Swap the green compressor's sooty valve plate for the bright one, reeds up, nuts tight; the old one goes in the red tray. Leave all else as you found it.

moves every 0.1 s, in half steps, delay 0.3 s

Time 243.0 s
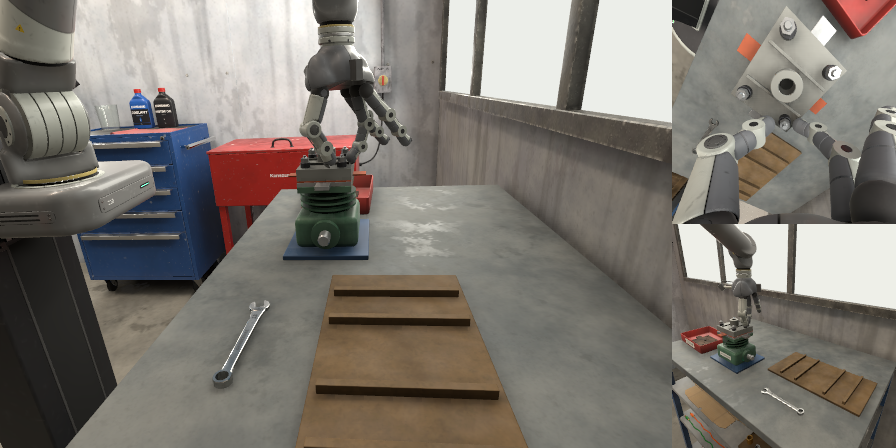C520 R505528427500600500585500552023t500476676i530621660m500522678r470625657e414422412

hold
Rt500504500m500496500
Rt500504500m500496500
Rt500504500m500496500
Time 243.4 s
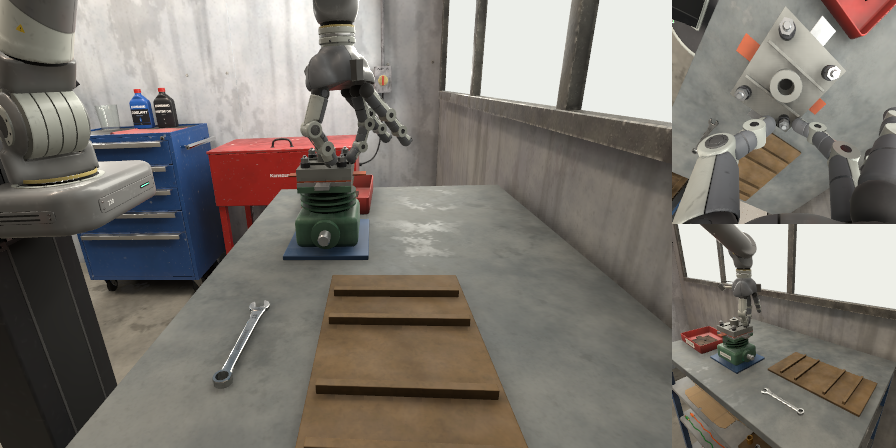C520 R505528427500600500585500552020t500477676i530625657m500520678r470625657e415422412

Rt500504500m500496500
Rt500499500m500499500
Rt500507497i500497503m500489495r500498502
Rt500516493i500493506m500476488r500493506
Rt500524489i500493506m500465481
R498498500500508500500t500522489i500492506m500467482r500492506
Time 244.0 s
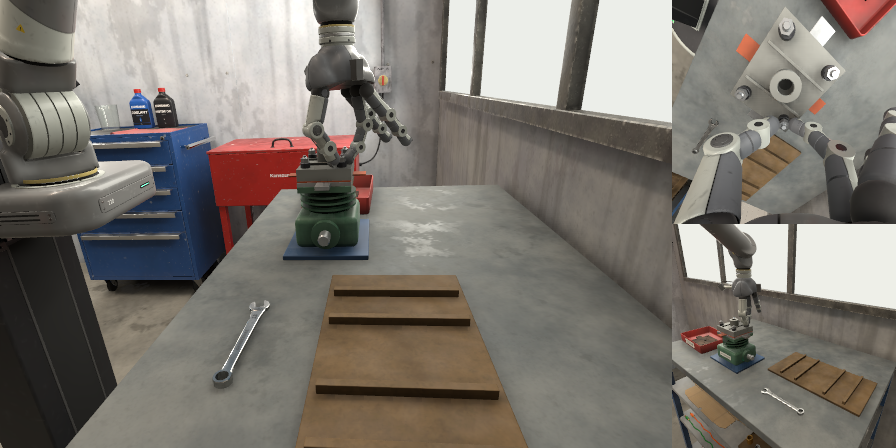C520 R505528427500600500585500552011t500482676i530625657m500516678r470625657e414422412

R498498500500530500500t500522489i500492506m500467482r500492506
R500498500500550500500i500492506r500492506
R500498500500556500500i500492505r500492505
R500498500500548500500i500492505r500492505
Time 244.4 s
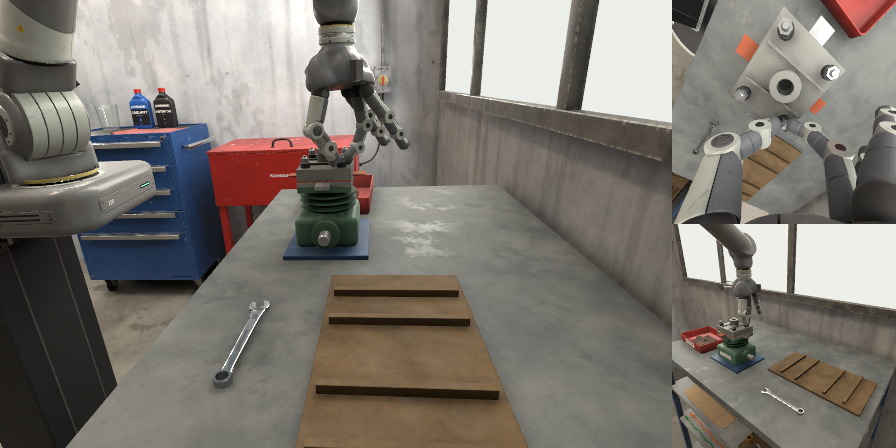C520 R505528427500600500587500550007t500484675i530617663m500514677r470617663e414422412

R501500496500526500500i500492505r500492505
Ri500492505r500492505
hold
R501502484498500500500t500517492i500497501
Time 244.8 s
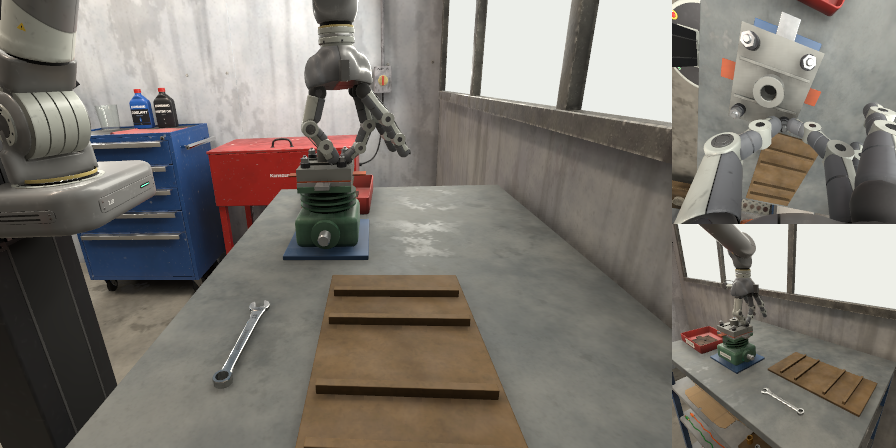C520 R505527428500600501599500515004t500485674i530607670m500512677r470607670e414422415

hold
R500500498500500500500i500499500
Ri500497501
Ri500496502m500473485
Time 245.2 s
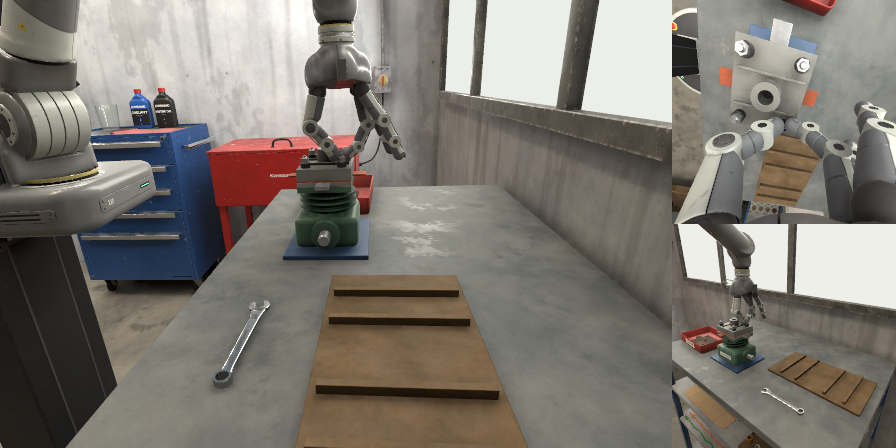C520 R505527429500600501599500511000t500488673i530599675m500511676r470600675e414422415

Rt500513494
R500500498500500500500i500498501
Rm500473484
Rm500472484
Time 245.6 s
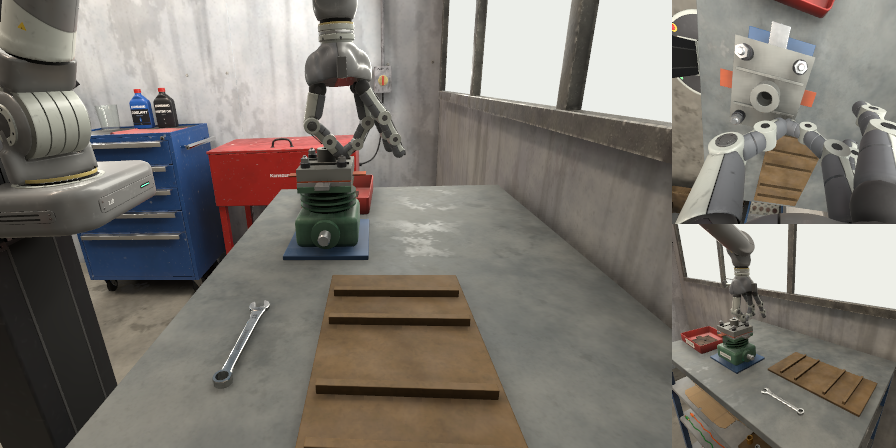C520 R505526430500600501599500511000t500493671i530597675m500507675r470599675e414421416

Rm500472483
R500500500t500513493m500473483
Rt500509495m500477487
Rt500505496i500502499m500483490r500501499
Rt500505496i500505498r500503498
Ri500505497
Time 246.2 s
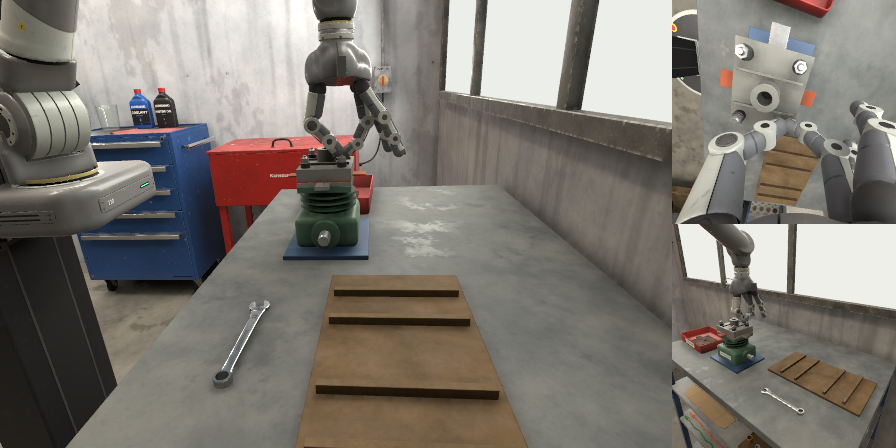C520 R505526430500600501599500511000t500492671i530595676m500508676r470599675e414421416

R499504492t500502498i500507496m500489493r500505497
R499510482498498500500t500492501i500515491m500503499r500513491
R497510481t500481504i500516490m500518504r500519486
R497508481t500477505i500516489m500522506r500517487
R500506490500500502500t500482505i500513490m500518505r500512491
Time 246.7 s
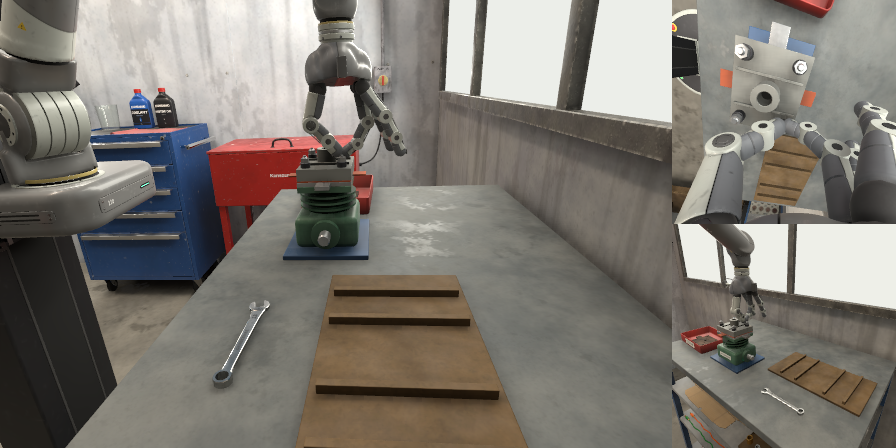C520 R505526430500600501599500511000t500491670i530600674m500507674r470602673e414421416

Rt500493502m500507501
Rt500500501i500505496m500499500
R500500502t500503500
R500492502t500504500m500496499
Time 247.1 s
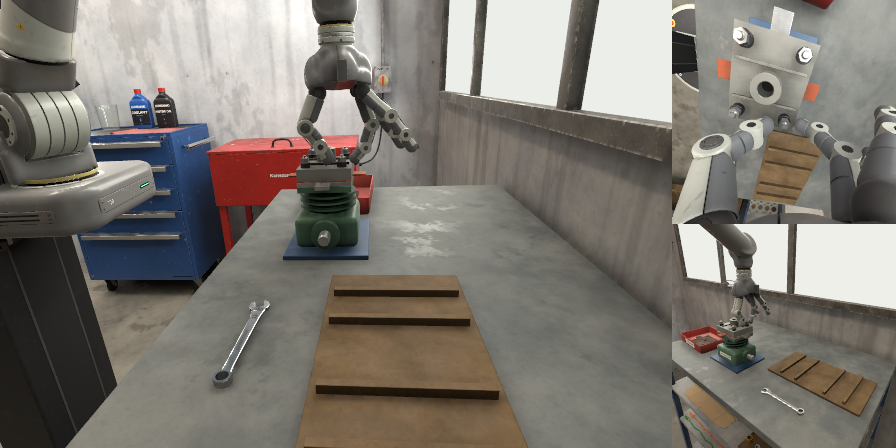C520 R505528426500600500599500512032t500472674i530620661m500527679r470622658e414422415

R500478502
R501466508500498500500
R500462520500494500500m500498500
R504470547500490500500t500501501
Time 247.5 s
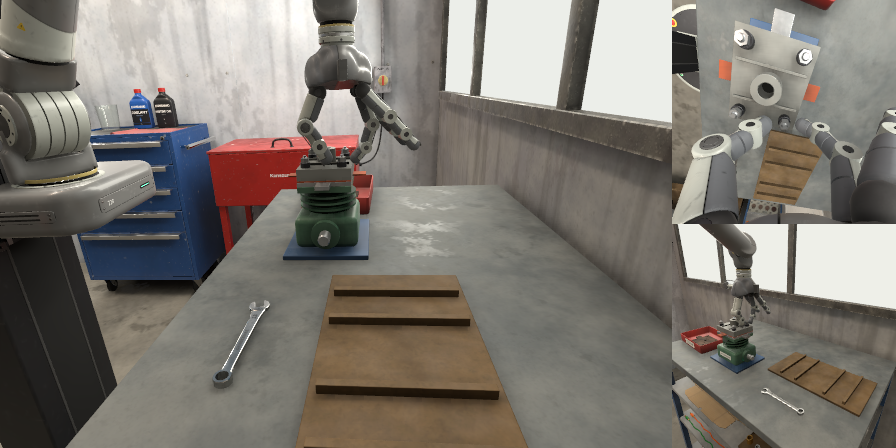C520 R505527427500600500599500512031t500472675i530625657m500526679r470625657e414422415

R508486579500484500500
R508502589500480500500
R507512576500484500500t500502500m500499500
R503518549500490500500
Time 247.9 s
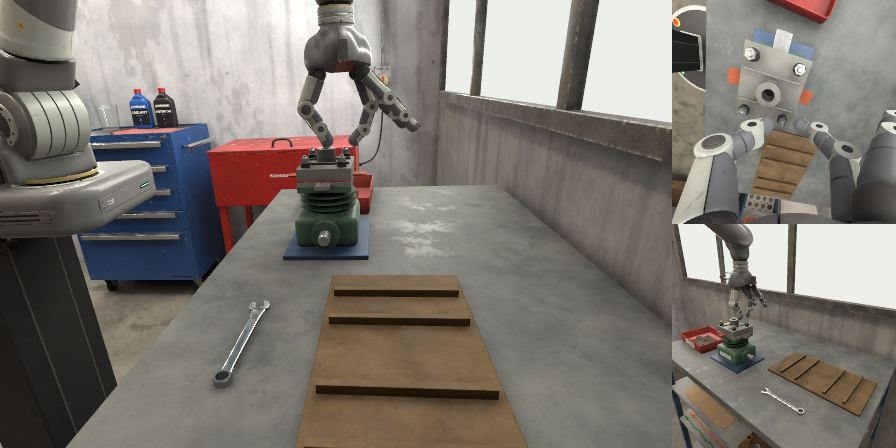C520 R505520431500600500599500515027t500474675i530625657m500524678r470625657e412420417

R502526521
R502530502
R500528498
R498518500
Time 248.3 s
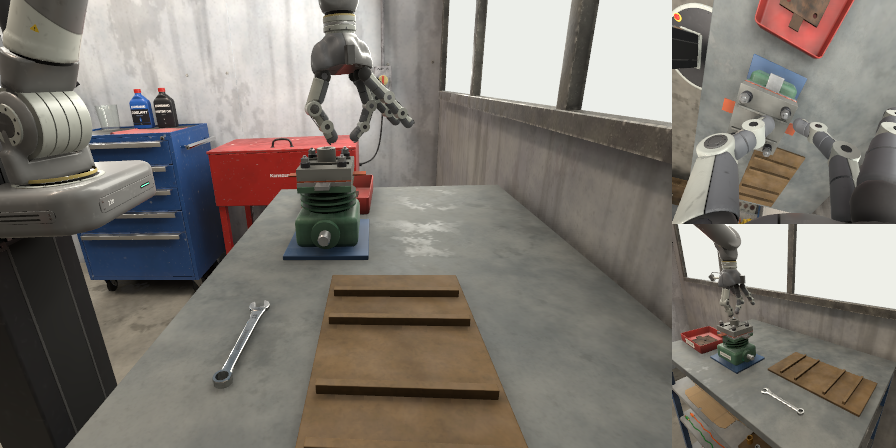C520 R507522449500600500596500528024t500475676i530625657m500522678r470625657e417422421

R498508500
hold
hold
hold
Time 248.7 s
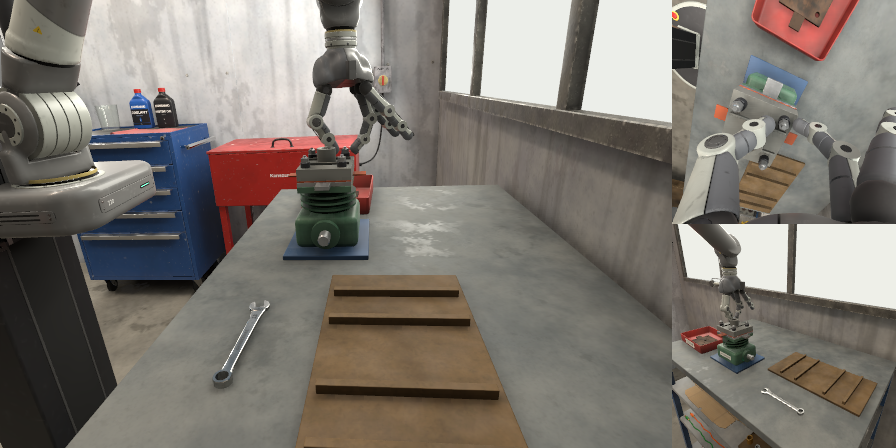C520 R507527449500600500596500528023t500476676i530625657m500522678r470625657e419423421

hold
Rt500504500m500495500
Rt500505500m500494500
Rt500505500m500494500
Rt500505500m500494500
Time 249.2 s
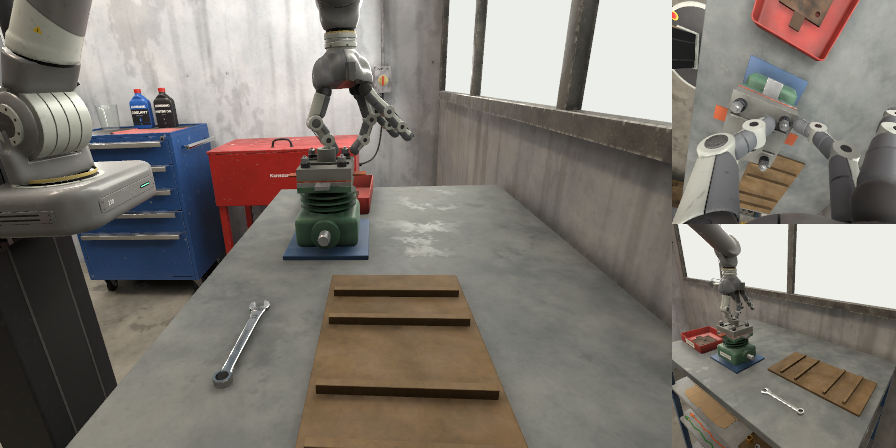C520 R507527449500600500596500528023t500476676i530625657m500522678r470625657e419423421

Rt500505500m500499499
Rt500505500m500500499
Rt500504498i500499501m500490496r500499501
Rt500504498i500497502m500487496r500495504
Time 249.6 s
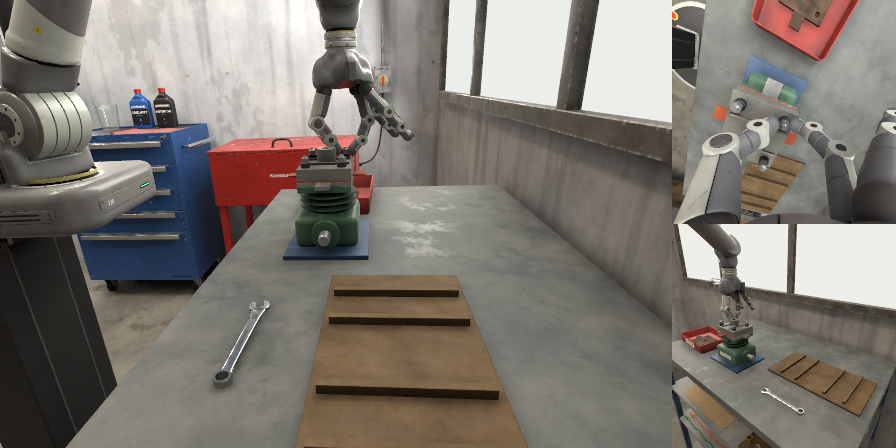C520 R507527449500600500596500528012t500481676i530625657m500517679r470625657e419423421

R502500500500504500500t500505497i500496504m500487496r500494505
R500500500500526500500t500506497i500496504m500488496r500494505
R498500498500550500500t500508497i500493505m500488496r500493505
R500500498500560500500i500497503m500486495r500494505
R500500498500562500500t500509497i500499501m500485494r500495504
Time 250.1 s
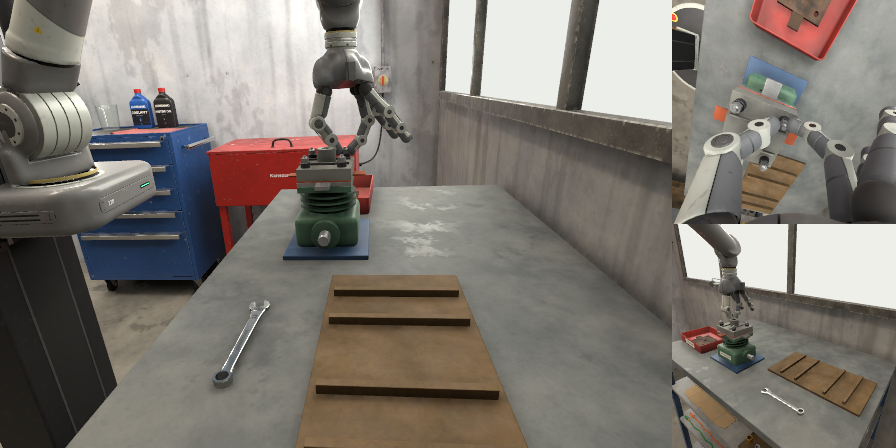C520 R507527449500600500597500524009t500482676i530622660m500514678r470620661e419423421

R498500498500562500500t500509496m500484493r500496503
R497500493500564500500t500509496i500501499m500483493r500498501e497498504
R497500493500564500500t500509496m500481492r500498501
R497500493500558500500t500510496m500480491r500497502
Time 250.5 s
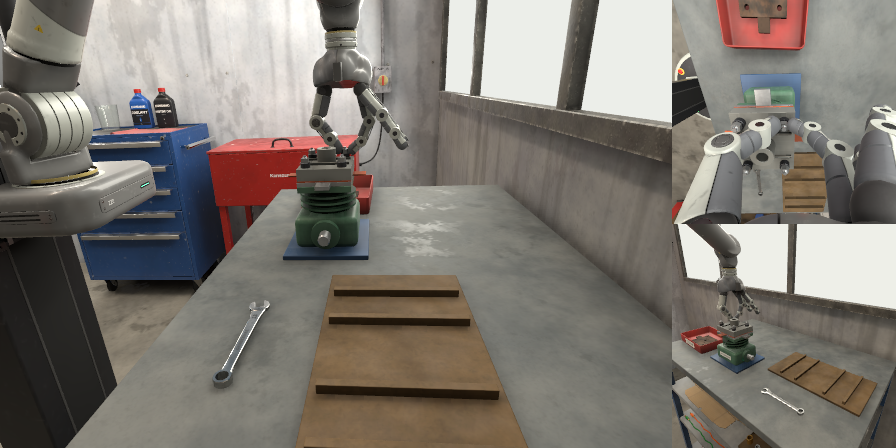C520 R507527450500600500598500479008t500484675i530616665m500515678r470614666e419423423

R497500495500536500500i500497502m500479491r500496502
Rt500512495i500496503m500478490r500496502
R498502500
Rt500513494i500496503m500476489r500498501
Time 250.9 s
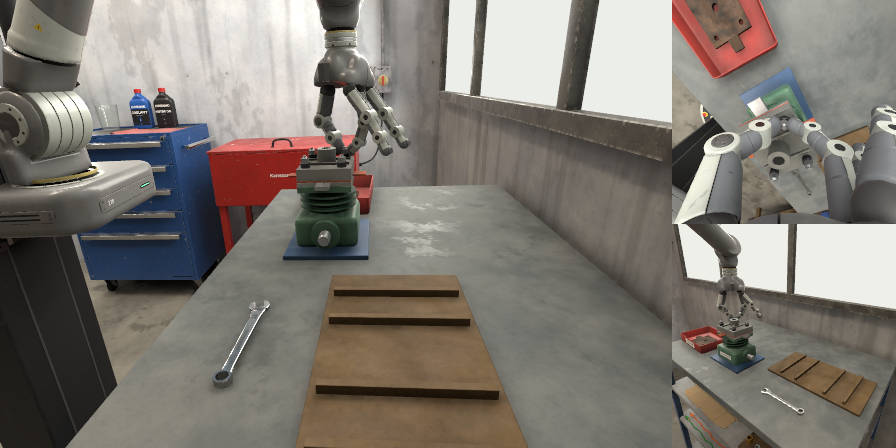C520 R507527449500600500579500439007t500484675i530616665m500515678r470610668e418422425

R500500500500500500500
Rt500515494i500498501m500474488r500497502
Rt500515493m500473487
Rt500516493i500498501m500472486r500497502
Rt500514494i500497502m500475488
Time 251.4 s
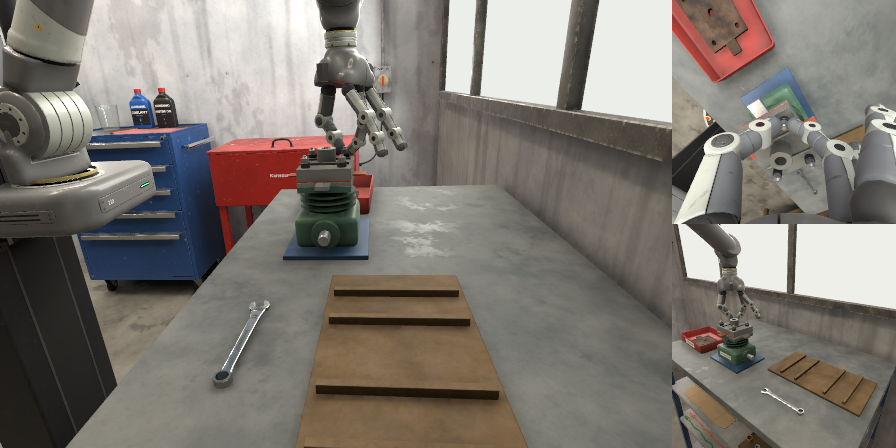C520 R507527449501600500578500437007t500484675i530609669m500514678r470605671e418422425

R498500498t500506498i500499501m500489496r500499500
R496502497500498502500t500499500i500501499m500501500r500502499
Rt500498500m500502500r500502499
Rt500497500m500502500
Rt500496500m500503500
Rt500494500i500507495m500506500r500508495
Rt500496500i500511492r500514491
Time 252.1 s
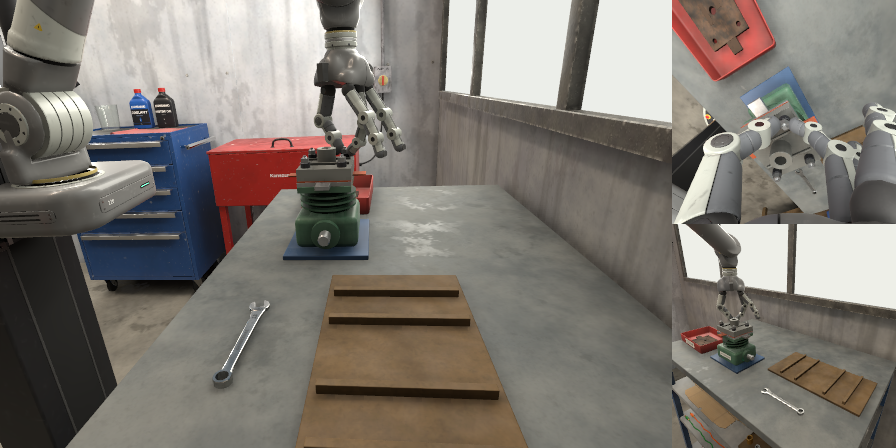C520 R507527449500600500578500438011t500483675i530608669m500516678r470604671e418422425

R500500500500498500500i500512491r500514490
R500498500500470500500t500498501i500509493m500501500r500511491
R500498500500438500500r500507494
R500500500500422500500i500503497m500499500r500505496
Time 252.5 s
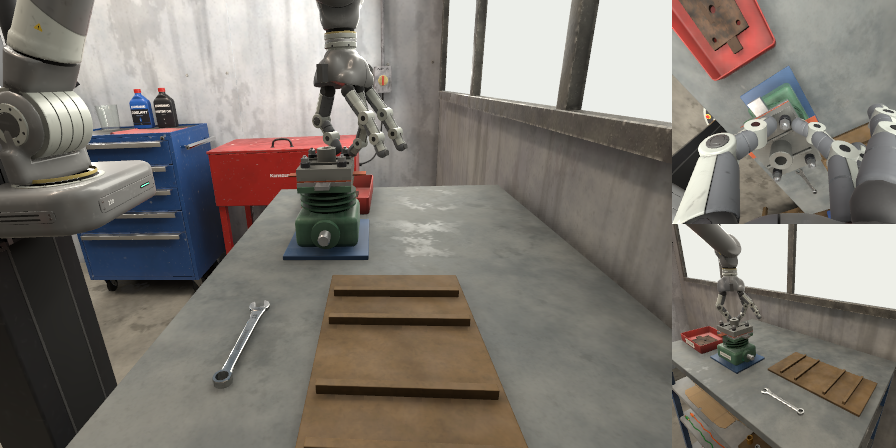C520 R507528449500600500578500438021t500478675i530614665m500522678r470612667e418423425

R500500500500418500500
R500500500500418500500
R500500500500420500500
R500500500500446500500
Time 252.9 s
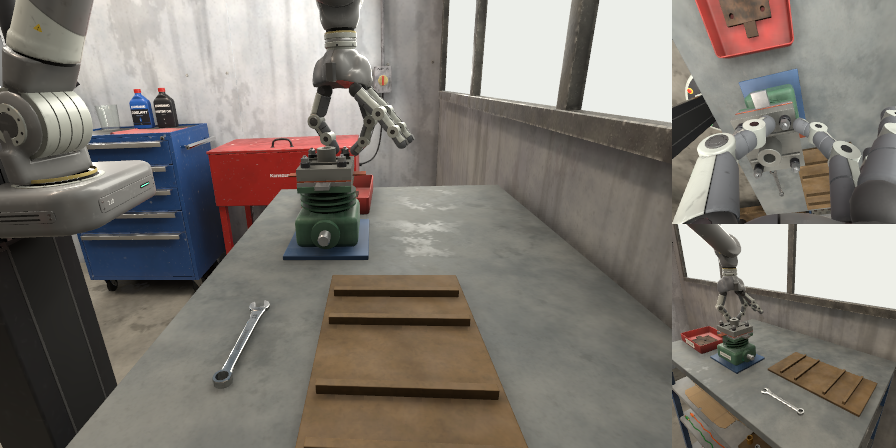C520 R507527449500600500596500473024t500476676i530623658m500523678r470623658e418423423

hold
R500500502500498500500
hold
R500500500t500503500m500497500
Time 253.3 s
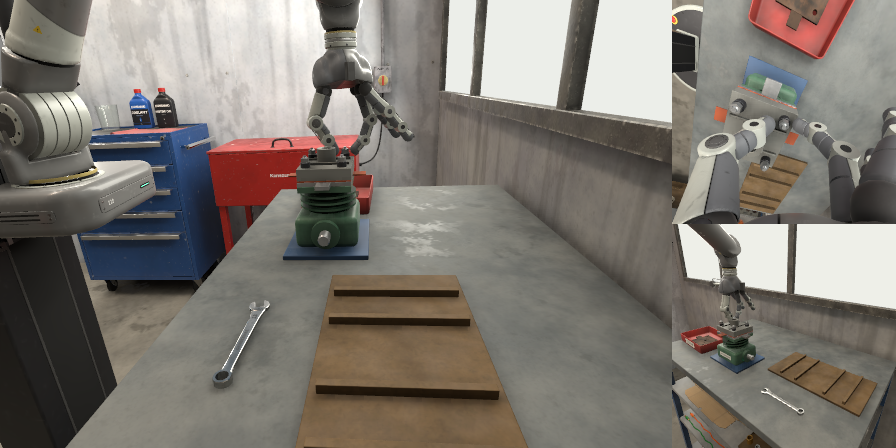C520 R507527449500600500596500527023t500476676i530624657m500522678r470624657e419423421

Rt500506500m500494500
hold
Rt500506500m500494500
Rt500506500m500494500
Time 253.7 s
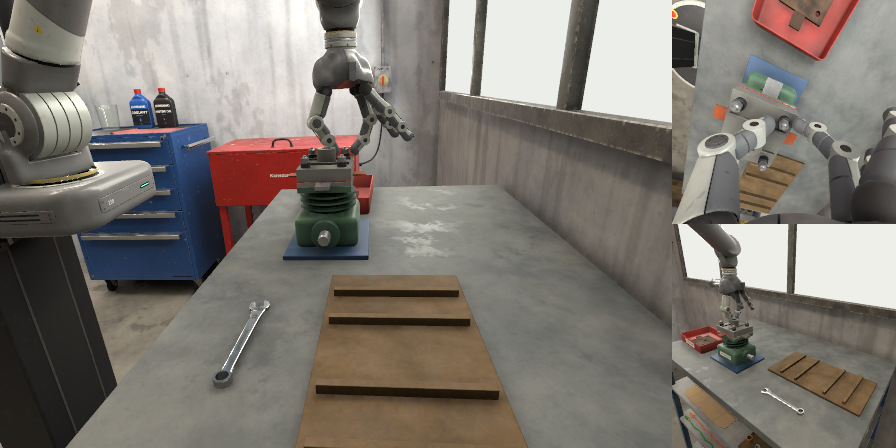C520 R507527449500600500596500529022t500476676i530624657m500521678r470624657e419423421

Rt500501499m500498499
Rt500508496i500498502m500487494r500498502
Rt500517492i500495504m500474487r500493506
R500500500500502500500t500524488i500492506m500464480r500493506
